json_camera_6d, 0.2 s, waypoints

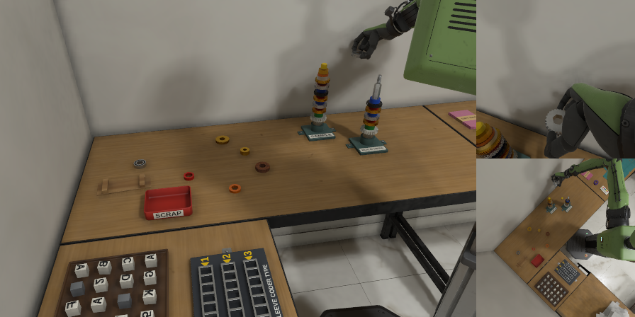R 420 -363 1310, -50 77 40, -19 -55 82, 29, tips 16 17 111, 16 76 112, 6 45 63, -10 42 56. Base. Camera 704, -2 -83 -56
{"arm": {"position": [0.420, -0.363, 1.310], "rotation": [-0.844, -0.337, -0.417, -0.185, -0.546, 0.817], "gripper": 0.029, "thumb": [0.016, 0.017, 0.111], "index": [0.016, 0.076, 0.112], "middle": [0.006, 0.045, 0.063], "ring": [-0.010, 0.042, 0.056]}, "base": [0.000, 0.000, 0.000]}

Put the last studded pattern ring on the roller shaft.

{"arm": {"position": [0.419, -0.355, 1.300], "rotation": [-0.829, -0.280, -0.483, -0.287, -0.529, 0.799], "gripper": 0.014, "thumb": [0.016, 0.024, 0.110], "index": [0.017, 0.069, 0.110], "middle": [0.006, 0.045, 0.062], "ring": [-0.010, 0.043, 0.055]}, "base": [0.000, 0.000, 0.000]}
